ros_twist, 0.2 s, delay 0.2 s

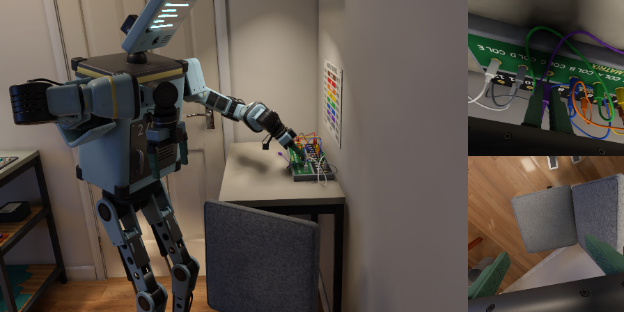R 377 -264 247, 0 0 -100, 1 100 0, 110. L 467 444 73, 58 32 -75, -48 87 0, 11. Base. Camera 1125 -1091 637, -51 80 -32, 85 52 -6

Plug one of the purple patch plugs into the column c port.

right_twist: {linear: {x: 0.000, y: 0.000, z: 0.000}, angular: {x: 0.00, y: 0.00, z: 0.00}}
right_gripper: {position: 0.110}
left_twist: {linear: {x: 0.001, y: 0.000, z: -0.027}, angular: {x: 0.00, y: 0.00, z: 0.00}}
left_gripper: {position: 0.000}
cmd_vel: {linear: {x: 0.000, y: 0.000}, angular: {z: 0.00}}
